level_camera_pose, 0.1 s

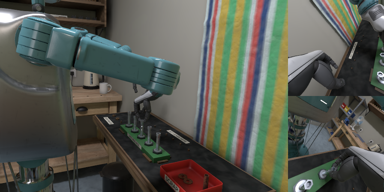R 3 304 915, 2 100 -1, -83 2 56, 4, tips 14 32 124, 16 58 125, 7 44 70. L -5 218 1143, 0 100 0, -100 0 9, 25, tips 15 -19 124, 15 -74 126, 6 -44 74. Base. Camera 422, 1 21 98, 100 -4 0
R501576479502600499417502556004t500500500i500500500m500500500 L499554536500600500400500509025t500500500i500500500m500500500 B500500500

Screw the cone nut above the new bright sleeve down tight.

R501576479501600499448501585000t502510498i501491497m500500497 L499554536500600500400500509024t501500500
